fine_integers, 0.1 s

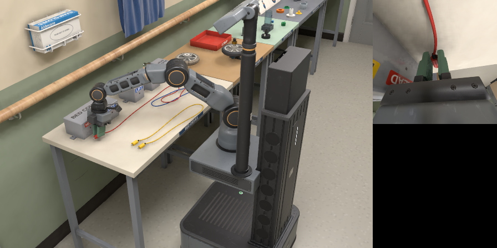R 548 345 34, 1 19 -98, -100 8 0, 14. Base. Camera -597 1437 1052, 45 -71 -54, -85 -52 -2
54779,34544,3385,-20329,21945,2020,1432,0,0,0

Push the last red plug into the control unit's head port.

54570,34654,5010,-17441,23376,2394,0,-2,0,-2
